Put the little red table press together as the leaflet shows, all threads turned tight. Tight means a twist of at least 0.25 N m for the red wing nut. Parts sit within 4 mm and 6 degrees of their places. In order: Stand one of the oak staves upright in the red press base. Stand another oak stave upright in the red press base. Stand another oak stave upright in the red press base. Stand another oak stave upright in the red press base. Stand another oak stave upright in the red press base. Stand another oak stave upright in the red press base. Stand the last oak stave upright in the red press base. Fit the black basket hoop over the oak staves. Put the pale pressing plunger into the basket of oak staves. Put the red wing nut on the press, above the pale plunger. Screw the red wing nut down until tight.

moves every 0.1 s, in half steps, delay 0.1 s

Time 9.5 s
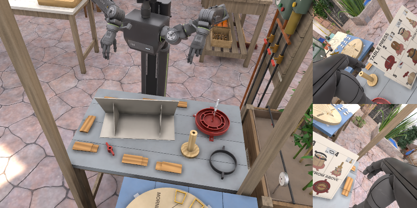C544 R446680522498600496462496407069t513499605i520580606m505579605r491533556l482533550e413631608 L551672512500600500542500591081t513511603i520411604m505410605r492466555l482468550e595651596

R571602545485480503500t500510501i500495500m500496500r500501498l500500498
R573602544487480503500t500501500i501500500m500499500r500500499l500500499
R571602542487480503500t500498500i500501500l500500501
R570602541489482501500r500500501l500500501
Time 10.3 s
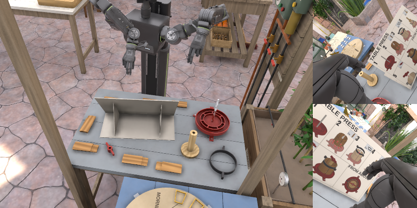C544 R470714534498598481482481403065t513500605i520578605m505578605r491534555l482533550e418635600 L551672512500600500542500591081t513511603i520411604m505410605r492466555l482468550e595651596

R565604512500490484500e487614405
R564604503502492481500e476642403
R564604498506494479500e477662411
R564606491510496475500e478676425
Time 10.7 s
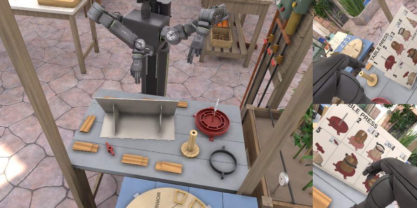C544 R481732535507598482486483402065t513500605i520578605m505578605r491534556l482533550e418651585 L551672512500600500542500591081t513511603i520411604m505410605r492466555l482468550e595651596

R564608485513498472500e483690442
R563608479515500469500e485692462
R561608475517500467500e495696481
R546588478514500473500e501660496
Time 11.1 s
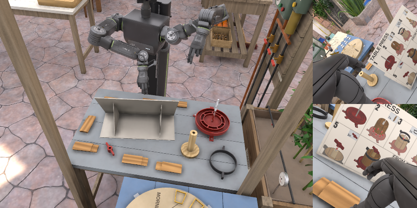C544 R493750533523597490486493401065t513500605i520578605m505578605r491534556l482533550e415681574 L551672512500600500542500591081t513511603i520411604m505410605r492466555l482468550e595651596

R526554487
L499498504
hold
hold
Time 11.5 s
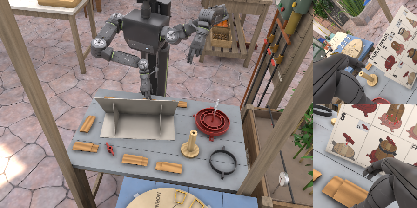C544 R498759531532595495485500401065t513500605i520578605m505578605r491534556l482533550e415701574 L551672512500600500543500591081t513511603i520411604m505410605r492466555l482468550e595651596

hold
R499498502
hold
hold
R499496504
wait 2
